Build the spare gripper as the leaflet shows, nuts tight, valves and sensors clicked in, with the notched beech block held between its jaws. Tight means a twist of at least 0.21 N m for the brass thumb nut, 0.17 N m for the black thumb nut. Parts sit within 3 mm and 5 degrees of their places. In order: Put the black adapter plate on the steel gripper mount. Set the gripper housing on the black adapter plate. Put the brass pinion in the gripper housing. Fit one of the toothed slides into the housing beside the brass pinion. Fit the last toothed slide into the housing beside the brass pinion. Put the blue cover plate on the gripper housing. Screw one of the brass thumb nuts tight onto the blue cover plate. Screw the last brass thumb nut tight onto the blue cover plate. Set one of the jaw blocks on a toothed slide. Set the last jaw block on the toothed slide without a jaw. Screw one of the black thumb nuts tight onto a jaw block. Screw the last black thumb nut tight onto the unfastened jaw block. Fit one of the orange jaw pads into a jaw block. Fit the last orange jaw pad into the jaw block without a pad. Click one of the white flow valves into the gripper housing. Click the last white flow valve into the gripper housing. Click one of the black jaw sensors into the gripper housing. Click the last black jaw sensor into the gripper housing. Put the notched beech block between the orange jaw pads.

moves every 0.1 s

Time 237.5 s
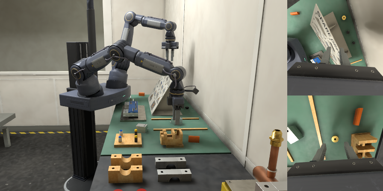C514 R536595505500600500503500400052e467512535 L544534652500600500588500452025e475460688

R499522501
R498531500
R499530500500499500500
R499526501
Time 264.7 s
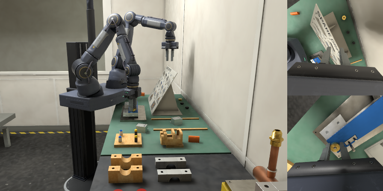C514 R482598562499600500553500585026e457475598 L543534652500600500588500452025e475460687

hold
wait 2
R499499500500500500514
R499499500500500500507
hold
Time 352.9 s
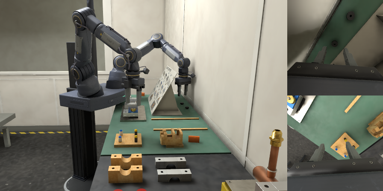C514 R484575511500600500575500434062e424473539 L567595641500600500415500447049e524499695

hold
L499499500
hold
L499505500
L499515501500499500500
L499526502
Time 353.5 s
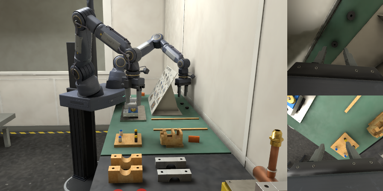C514 R484574512500600500575500434062e424473539 L567598641500600500415500447049e525500694

L499532502
L499530502
L499523501
L499514501
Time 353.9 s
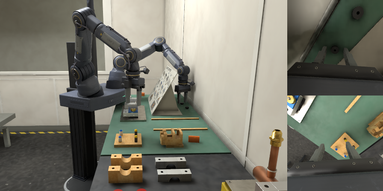C514 R485574512500600500575500434062e424473539 L567610642500600500415500447049e528506693

hold
L499501500
hold
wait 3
L500499501
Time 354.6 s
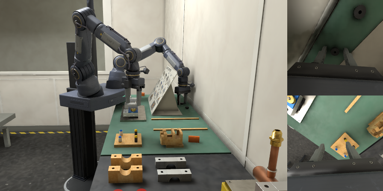C514 R485574512500600500575500434062e424473539 L567611642500600500415500447049e529507693

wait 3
L499499501500500500460
L499499501500500500460
L499499500500500500460
hold
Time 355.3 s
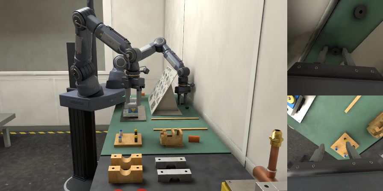C514 R485574512500600500575500434062e424473539 L567611642500600500415500447042e529507693

L499500500500500500465
hold
hold
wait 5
L499487501e497496504
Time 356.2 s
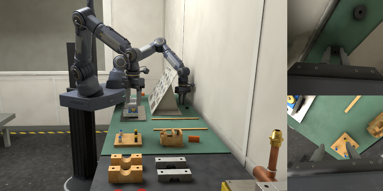C514 R485575512500600500575500434062e424473539 L567611642499600500415500447024e529507693

L499472501e493488506
L499455500
L499443500
L499435500
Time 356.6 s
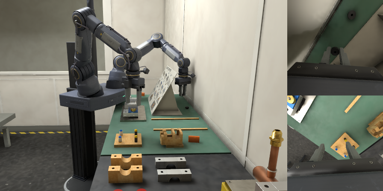C514 R485574512500600500575500434062e424473539 L567595642500600500415500447024e524499695

L499433500
L499431500e480475503
L499431500e482479502
L499432501e483481500
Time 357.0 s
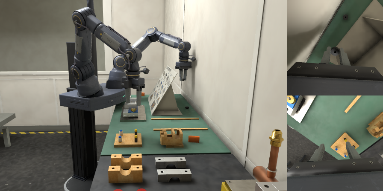C514 R485574512500600500575500434062e424473539 L567564642500600500415500447024e515487697

L498432500500499500500e484482496
L489436496500495500500e483482495
L477443491500489500500
L460463485500480500500
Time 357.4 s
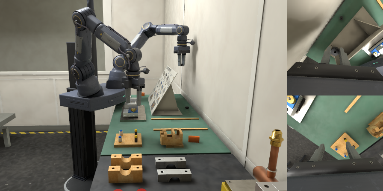C514 R485574512500600500575500434062e424473539 L561539639500600500422500438024e507479695

L446483479500472500500
L437496476500468500500
L436503476500467501500
L438512477499467501500
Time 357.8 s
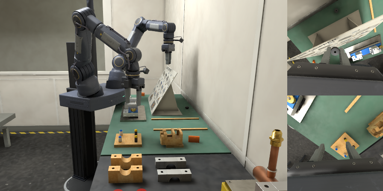C514 R484574511500600500575500434062e424473539 L536538630501600501456501410024e494470694

L440521477499466501500
L442529478499466501500
L445534480500467501500
L446537480500467500500e507500487
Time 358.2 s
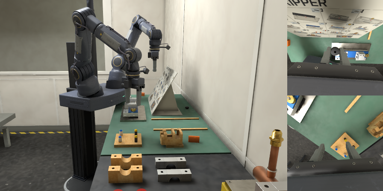C514 R484574511500600500575500434062e424473539 L513551621500600501503501400024e489466691

L446537480499467500500
L447537480499467500500
L446538481499466500500
L448536481499468500500
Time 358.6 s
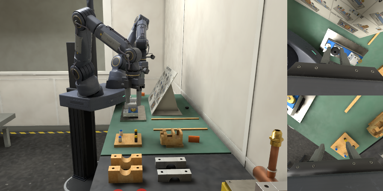C514 R484575511500600500575500434062e424473539 L494564613501600501543500410024e493467681

L451536482499469501500
L461535486499476501500
L473533491499483500500
L485528496500491500500e507508469
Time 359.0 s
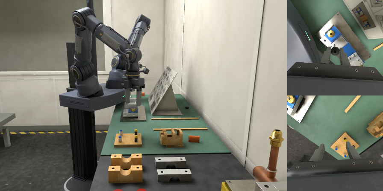C514 R484575511500600500575500434062e424473539 L478579607500600500571500429024e496469663

L494521499500496500500e508508480
L499511500
hold
hold
L500499501
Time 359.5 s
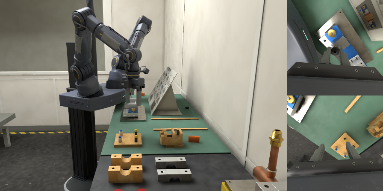C514 R484575511500600500575500434062e424473539 L476585607500600500573500432024e498471657

hold
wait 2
L500500502
hold
hold
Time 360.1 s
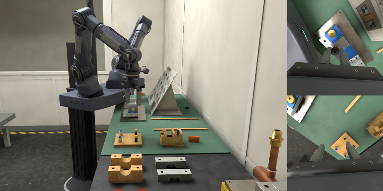C514 R484575511500600500575500434062e424473539 L477585607500600500573500432024e498471658

L500499501
hold
L500500501
L499502501
L499503501
L499504501
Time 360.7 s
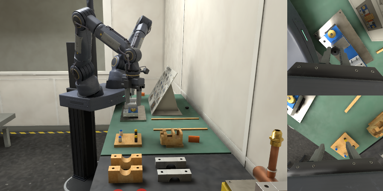C514 R484575511500600500575500434062e424473539 L477586607500600500573500432024e498471657

L500505501
L500505501
L499505501
L499504501
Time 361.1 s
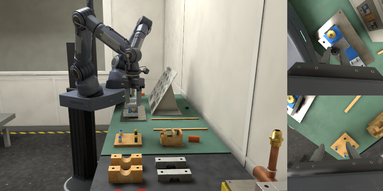C514 R484575511500600500575500434062e424473539 L477588607500600500573500432024e498472655

L499504501e497499495
L500505501e495498495
L499504501e495498495
L499500501e501501500
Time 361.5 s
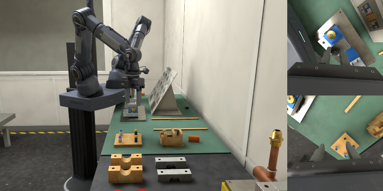C514 R484575511500600500575500434062e424473539 L477589607501600500573500432024e497471654

Le504502501
hold
hold
hold
hold
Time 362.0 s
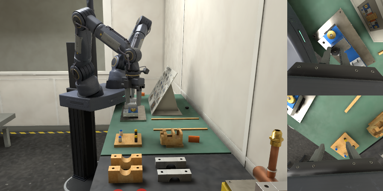C514 R484575511500600500575500434062e424473539 L477589607501600500573500432024e497472654

L500500501500522501500
L500500501500544501500
L499500501500555500500
L499500501500557500500e519513503
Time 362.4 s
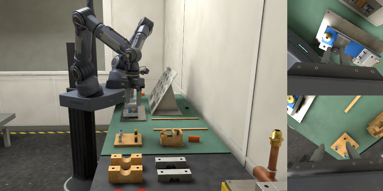C514 R484575511500600500575500434062e424473539 L477589607500600500533500406024e501474655

L499500501500557500500
L500500501500556500500
L500500501500556500500e518514503
L499500501500557500500
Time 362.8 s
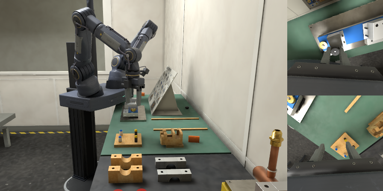C514 R484575511500600500575500434062e424473539 L477589607500600500464500407024e508479657

L499500501500557500500e518516503
L499500501500556500500
L499500501500556500500
L499500501500556500500e516517502
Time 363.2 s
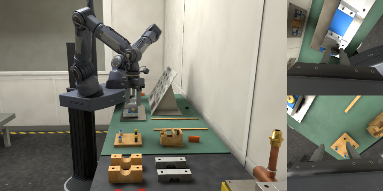C514 R484575511500600500575500434062e424473539 L477589607500600500405500470024e515485658

L499500501500556500500
L500500501500556500500
L500500501500556500500e514517502
L499500501500557500500
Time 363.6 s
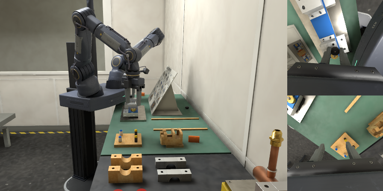C514 R484574511500600500575500434062e424473539 L477589607500600500412500548024e521492659

L499500501500557500500e513518501
L499500501499556500500
L499500501499557500500e512518501
L499500501500556500500
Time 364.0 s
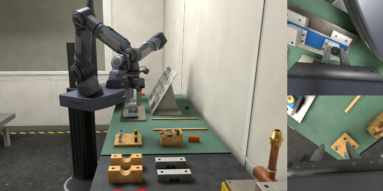C514 R484574511500600500575500434062e424473539 L477589607500600500474500597024e525499659

L499500501500556500500e510518500
L499500501499557500500
L499500501499557500500e509518501
L499500501500556500500
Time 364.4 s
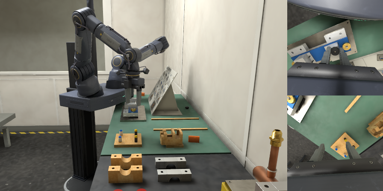C514 R484575511500600500575500434062e424473539 L477589607500600500542500591024e529505659

L499500501500556500500e508517501
L499500501500557500500
L499500501499557500500
L499500501500557501500e507517501
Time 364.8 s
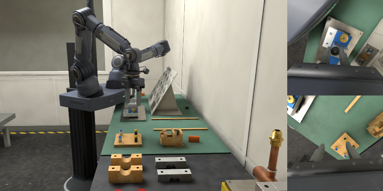C514 R484575511500600500575500434062e424473539 L477589607501600500594499533024e531511659

L499500501500556501500
L499500501500553500500e506516500
L499500501500535500500
hold
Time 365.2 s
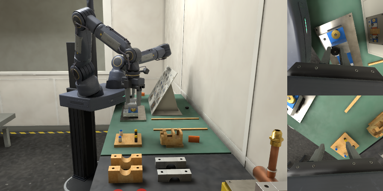C514 R484575511500600500575500434062e424473539 L477589607500600500590500457024e533517658

hold
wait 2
L500500501500500500515
L500500501500500500507
hold
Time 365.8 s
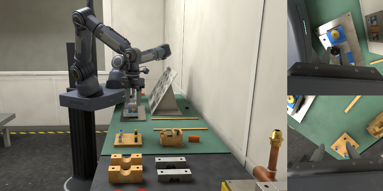C514 R484575511500600500575500434062e424473539 L477589607500600500589500455030e533517659

hold
L499500501500496500500
L499499501500478500500
L499499501500457500500e497490501
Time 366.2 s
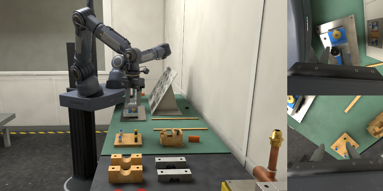C514 R484575511500600500575500434062e424473539 L477589607500600500597500474031e533516659

L499499500500446500500
L499500501500443500500e496487501
L500499501500444500500
L500499501500443500500e494486501
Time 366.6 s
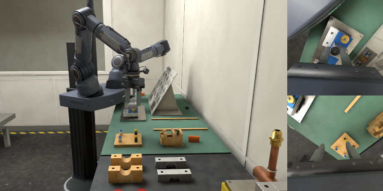C514 R484575511500600500575500434062e424473539 L477589607500600500586500551031e531510659

L499499501500444500500
L499500501500442500500e494486500
L499500501500443500500
L500500501500443500500e493486500
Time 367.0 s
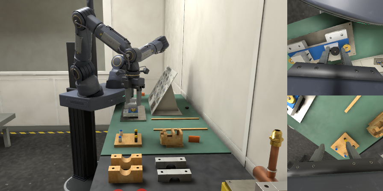C514 R484574511500600500575500434062e424473539 L477590607500600500522500598031e528504659

L499499501500444500500
L499499501500444500500e491485499
L499499501500442500500
L499500501501442500500e490485499
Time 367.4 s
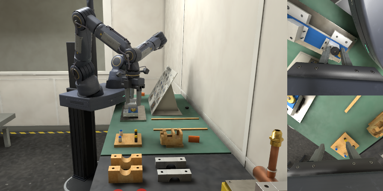C514 R484575511500600500575500434062e424473539 L477589607500600500446500584031e524497659

L500499501501444500500
L500499500500443500500e489485499
L500499501500444500500
L499500501500443500500e489486498
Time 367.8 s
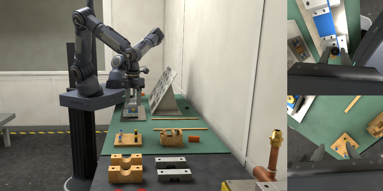C514 R484574511500600500575500434062e424473539 L477589607500600500402500519031e520490658

L499500501500443500500
L499500501500443500500
L500499501500443500500e486485498
L500499501500444500500
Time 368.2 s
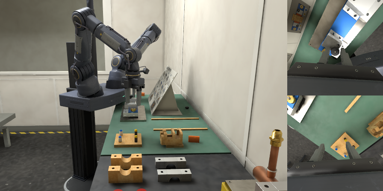C514 R484574511500600500575500434062e424473539 L477589607500600500419500442031e514484657

L500499501500444500500
L499500501500444500500e486488497
L499500501500443500500
L499499501500447500500
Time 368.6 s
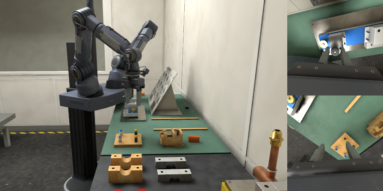C514 R484575511500600500575500434062e424473539 L477590607500600500485500401031e508479656

L499499501500465500500
hold
L500500501500498500500
L500499501500500500469
hold
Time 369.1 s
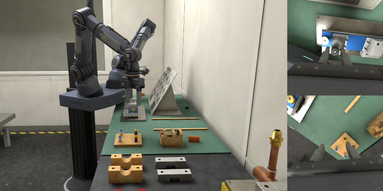C514 R484575511500600500575500434062e424473539 L477589607500600501506501400031e504476655

hold
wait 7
L499500501
hold
hold
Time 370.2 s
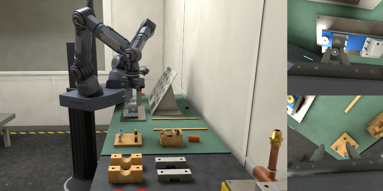C514 R484575511500600500575500434062e424473539 L477589607500600500506500400024e504476655

L499500501499522500500e510507502
L499500501499545500500
L499500501500557500500
L499500501500557500500e518516503
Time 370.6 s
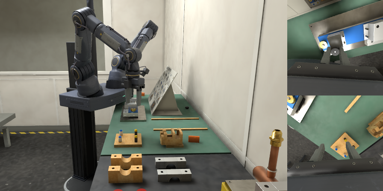C514 R484575511500600500575500434062e424473539 L477589607500600500457500410024e509479656

L499500501500557500500
L499500501500557501500
L499500501500558501500e516517503
L499500501499556500500
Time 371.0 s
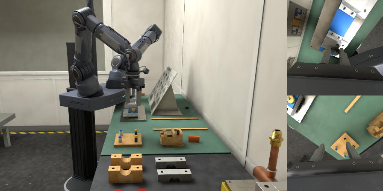C514 R484575511500600500575500434062e424473539 L477589607500600501405500468024e515486657

L499500501499557500500e515517503
L499500501500557500500
L499500501500557500500e515519502
L499500501500557500500
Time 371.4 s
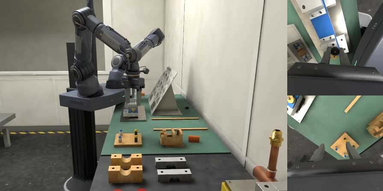C514 R484574511500600500575500434062e424473539 L477589607500600500407500537024e521492658

L499500501500556500500
L499500501500558500500e512517501
L499500501500558500500
L500500501500556500500e512519502
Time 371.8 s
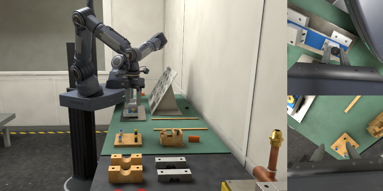C514 R484574511500600500575500434062e424473539 L477589607500600500462500592024e525499658

L499500501500557500500
L499500501500558500500
L499500501500557500500e509517501
L499500501500556500500
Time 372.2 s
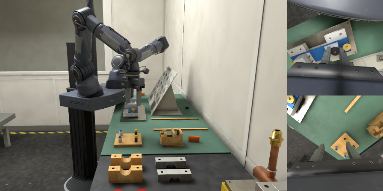C514 R484575511500600500575500434062e424473539 L477589607500600500550500587024e529506659

L499500501500557500500
L499500501500557500500e507517500
L499500501500556500500
L499500501500556501500
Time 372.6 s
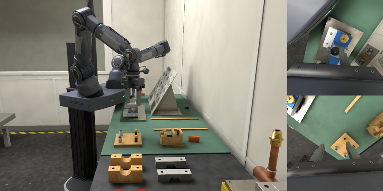C514 R484575511500600500575500434062e424473539 L477590607500600500597500524024e532512658

L499500501500556500500e506516500
L499500501500553500500
L499500501500535500500
L499500501500515501500
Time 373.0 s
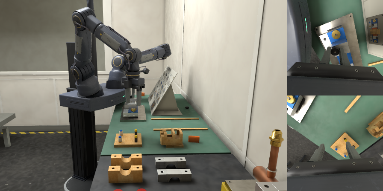C514 R484575511500600500575500434062e424473539 L477590607500600500592500460024e533517658

hold
hold
L499500501500500500514
L499500501500500500507
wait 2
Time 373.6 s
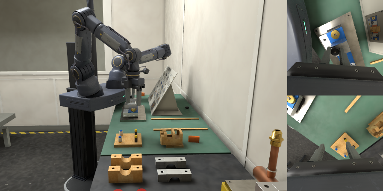C514 R484575511500600500575500434062e424473539 L477590607500600500589500455024e533517658

hold
hold
L500499500500496500500
L500499500500477500500e499497500
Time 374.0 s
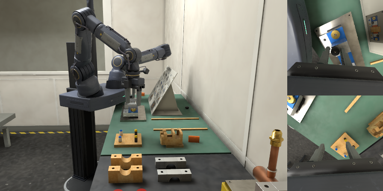C514 R484575511500600500575500434062e424473539 L477590607500600500589500455031e533517658

L499500501500457500500
L499500501500446500500e496488501
L499500501500443500500
L500499501500444500500e495487501
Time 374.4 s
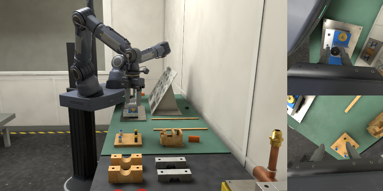C514 R484575511500600500575500434062e424473539 L477590607500600500597500524031e532512659

L499499501500444500500
L499499501500443500500e494486500
L499499501500443500500
L499500501500443500500e493486500
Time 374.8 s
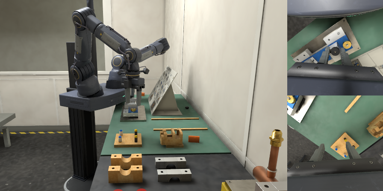C514 R484575511500600500575500434062e424473539 L476590607500600500551500586031e529506659

L500500501500443500500
L500500501501443500500e492485499
L500499501501444500500
L499499501500443500500e491485499
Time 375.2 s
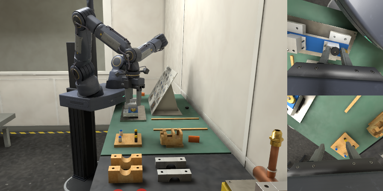C514 R484574511500600500575500434062e424473539 L477590607500600500483500599031e526499658

L499499501500443500500
L499499501500443500500e491486499
L500499500500443500500
L500500501500444500500
